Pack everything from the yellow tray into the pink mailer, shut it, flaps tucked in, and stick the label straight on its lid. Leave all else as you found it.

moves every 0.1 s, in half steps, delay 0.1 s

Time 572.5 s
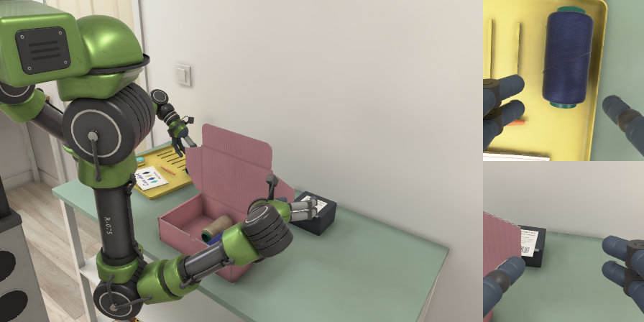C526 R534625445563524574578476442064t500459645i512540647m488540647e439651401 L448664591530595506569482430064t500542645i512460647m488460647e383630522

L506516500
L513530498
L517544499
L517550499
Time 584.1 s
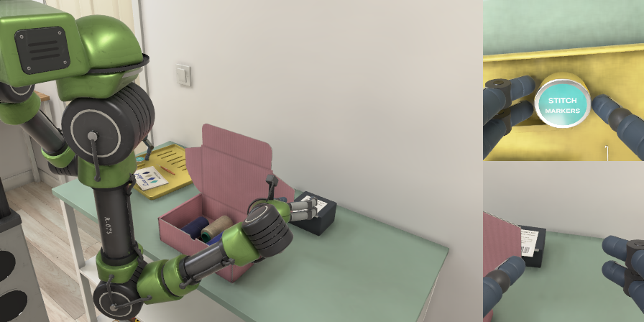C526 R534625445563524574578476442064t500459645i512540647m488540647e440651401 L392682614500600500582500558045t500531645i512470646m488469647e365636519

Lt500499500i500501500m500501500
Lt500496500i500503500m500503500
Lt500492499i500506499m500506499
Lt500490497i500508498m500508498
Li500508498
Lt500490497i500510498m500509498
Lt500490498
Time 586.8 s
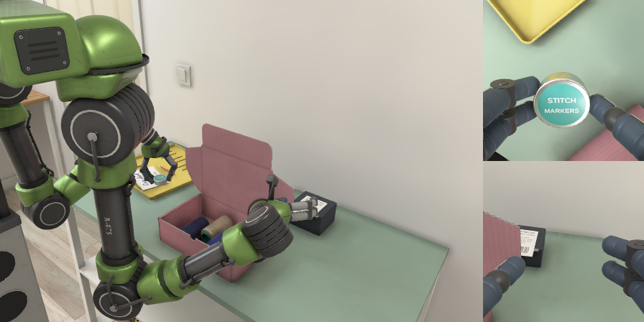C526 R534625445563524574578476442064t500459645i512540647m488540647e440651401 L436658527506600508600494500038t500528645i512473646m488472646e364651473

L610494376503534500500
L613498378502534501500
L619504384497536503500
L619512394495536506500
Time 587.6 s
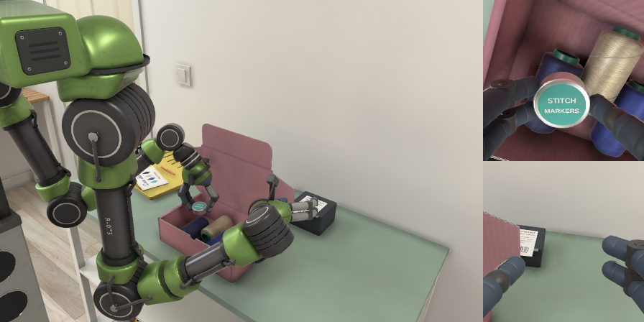C526 R535625445563524574578476442064t500459645i512540647m488540647e440651401 L472663491503600505593499463038t500528645i512472646m488472646e381648474

L503534497498502499500
hold
hold
hold
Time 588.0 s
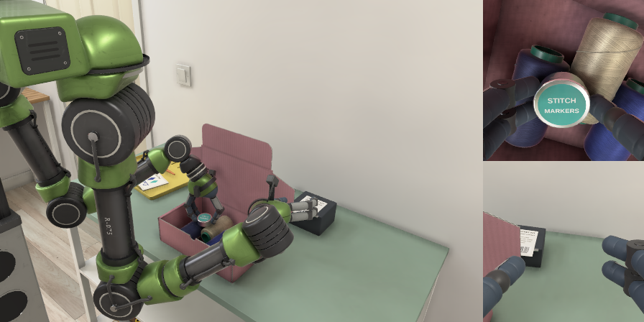C526 R534625445563524574578476442064t500459645i512540647m488540647e440651401 L474669490503600504592499461038t500528645i512472646m488472646e380649474

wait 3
L497498500
hold
hold
L497498500t500495499i500504499m500504499
Lt500501500i500501500m500501500
Lt500502500i500498500m500498500
Lt500503500i500497500m500497500
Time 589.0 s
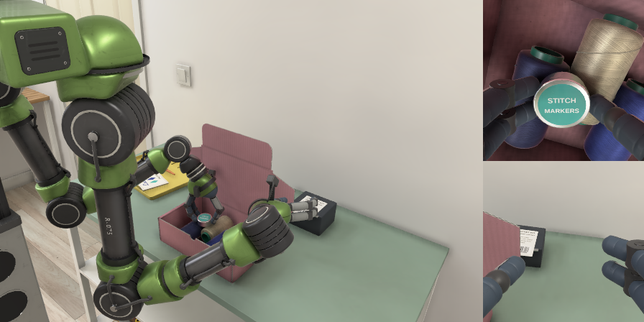C526 R535625445563524574578476442064t500459645i512540647m488540647e440651401 L474669490503600504592499461040t500529645i512472646m488472646e380649474

Lt500503500i500496500m500496500
Lt500504500i500495500m500495500
Lt500504500
hold
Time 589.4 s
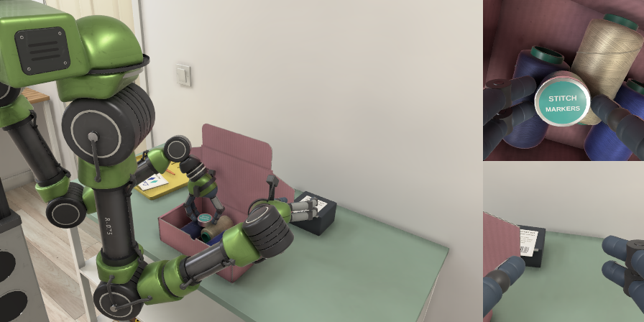C526 R534625445563524574578476442064t500459645i512540647m488540647e440651401 L474669490503600504592499461048t500533645i512468646m488468646e380649474

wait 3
L497498500
L493482502500498500500t500492500i500508500m500508500
L486456507500496500500t500489500i500512500m500512500
L464442524500484500500t500489500m500512500
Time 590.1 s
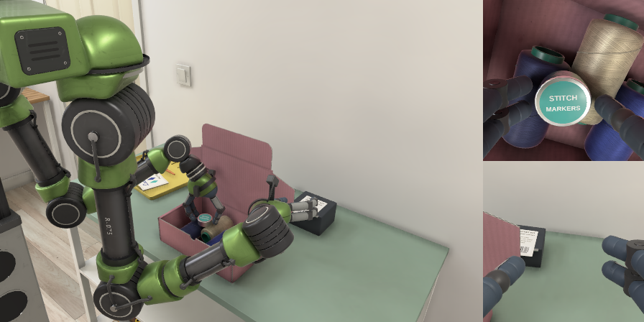C526 R535625445563524574578476442064t500459645i512540647m488540647e440651401 L473667491503600504592499462046t500532645i512469646m488469647e380649474

L426444553502468501500t500499500i500501500m500501500
L398462581503456503500t500495499i500503499m500503499
L384478601503452503500t500499500i500501500m500501500
L385494612503452503500t500496499i500504499m500505499
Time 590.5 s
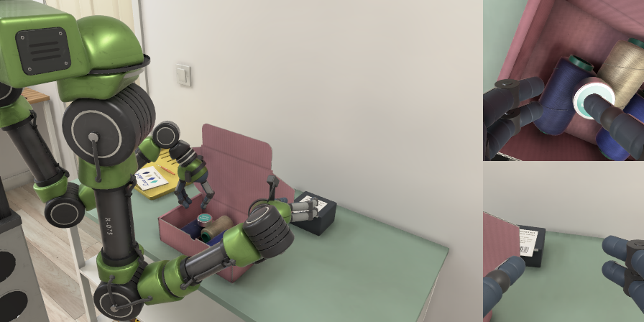C526 R535625445563524574578476442064t500459645i512540647m488540647e440651401 L461659501502600505598500480031t500525645i512476646m488476646e374650475

L388504617503456503500t500494499i500506499m500506499
L392512621503458503500t500501500i500499500m500499500
L397514625503460503500t500498500i500502500m500501500
L410518634502460501500t500501501i500500501m500500501
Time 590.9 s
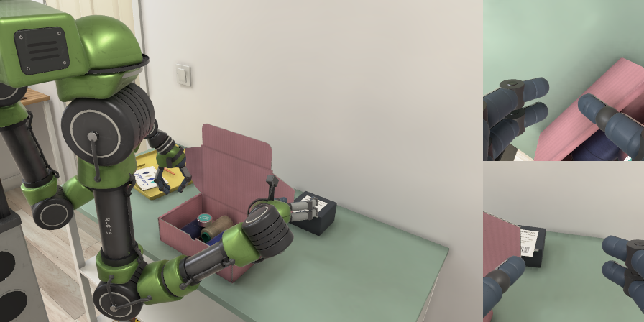C526 R534625445563524574578476442064t500459645i512540647m488540647e440651401 L442659521499600506600500507025t500521644i512479646m488480646e366651474

L431522643500458500500t500498500m500502500
L455526653498456499500t500494499i500504499m500505499
L472526660498454499500t500500501i500500501m500500501
L479528661497454497500t500499500i500502500m500502500
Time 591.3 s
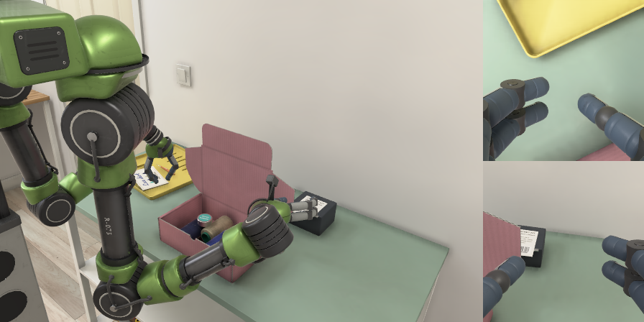C526 R534625445563524574578476442064t500459645i512540647m488540647e440651401 L431663546498600505595500532020t500518644i512481646m488482646e369650482

L484528662497454497500t500503501i500499501m500498501
L484526662497454497500
L485526660498454499500i500499500
L485524645500458497500
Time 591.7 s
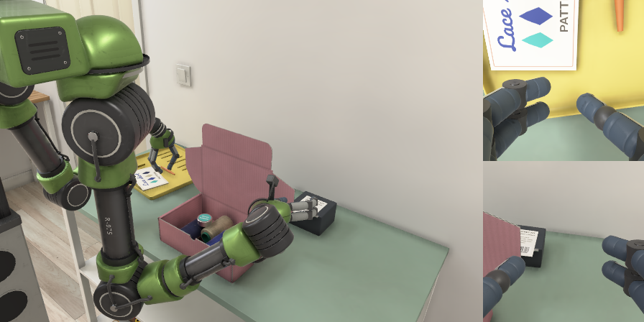C526 R534625445563524574578476442064t500459645i512540647m488540647e440651401 L428668574499600501582501557022t500520645i512481647m488481647e375645497

L488520623500466497500
L490514586500476497500
L496506549501486498500
hold
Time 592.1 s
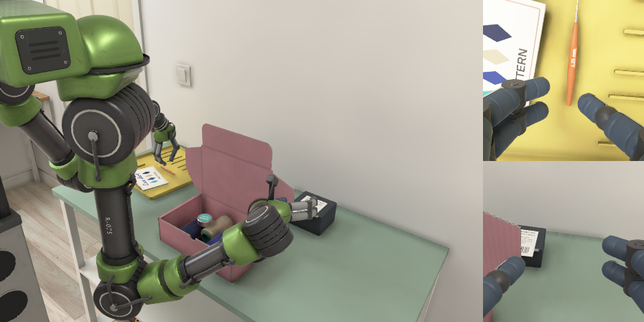C526 R534625445563524574578476442064t500459645i512540647m488540647e440651401 L426672594500600499570501572023t500521645i512480646m488480647e377640508

hold
hold
hold
hold
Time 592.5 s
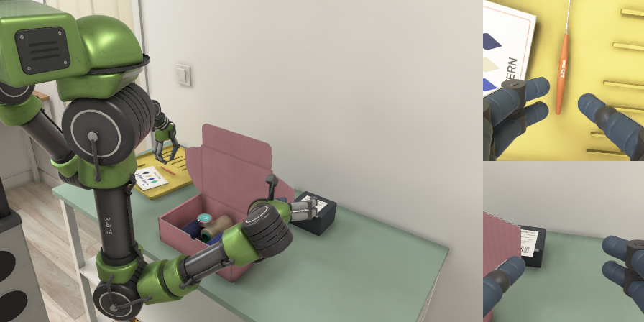C526 R534625445563524574578476442064t500459645i512540647m488540647e440651401 L426672596500600500569500573023t500521645i512480646m488480647e378640508

hold
L500500497
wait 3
L499524502
L496550505500502500500
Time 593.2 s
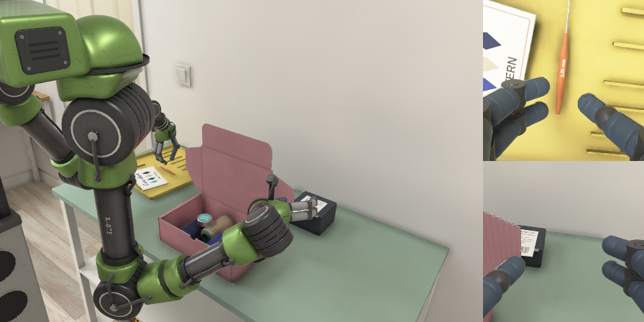C526 R534625445563524574578476442064t500459645i512540647m488540647e440651401 L426673596500600500569500573023t500521645i512480646m488480647e378640508

L496562505
L496552502
L498532499
hold
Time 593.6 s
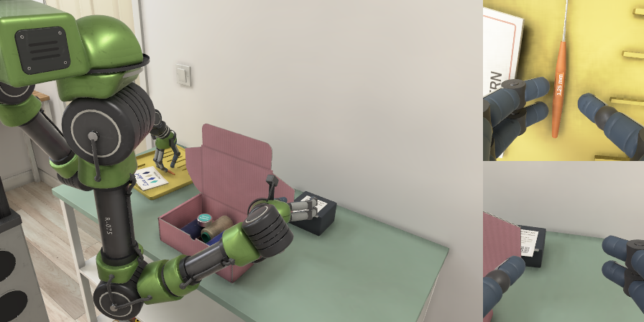C526 R534625445563524574578476442064t500459645i512540647m488540647e440651401 L426682596500600500569500572023t500521645i512480646m488480647e377641507

hold
hold
Lt500497500i500504500m500504500
Lt500496500i500505500m500505500
L498502499
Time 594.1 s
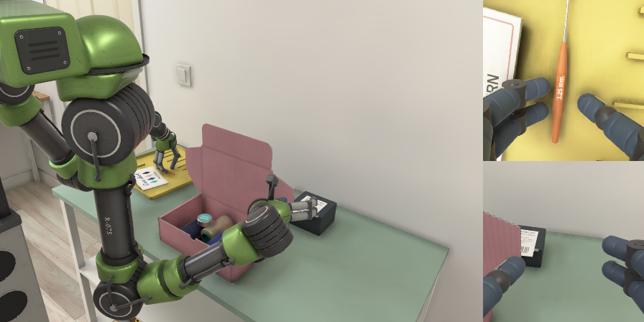C526 R534625445563524574578476442064t500459645i512540647m488540647e440651401 L426683596500600500569500572019t500519645i512482646m488482647e377641507

Lt500496500i500505500m500505500
Lt500496500i500505500m500505500
Lt500496500
Lt500496500i500505500m500505500
